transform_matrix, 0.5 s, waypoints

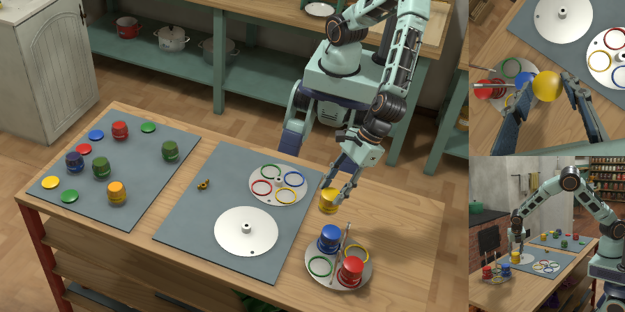R 574 140 973, 32 -27 -91, -64 -77 1, 53. Base. Camera 1589 257 1999, -68 -28 -68, -41 91 3
matrix: 0.697 -0.641 0.322 0.574 -0.579 -0.768 -0.275 0.140 0.423 0.005 -0.906 0.973; gripper: 0.053
base: 0.000 0.000 0.000

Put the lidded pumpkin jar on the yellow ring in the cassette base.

matrix: 0.697 -0.640 0.323 0.617 -0.581 -0.768 -0.269 0.243 0.421 0.000 -0.907 0.964; gripper: 0.040
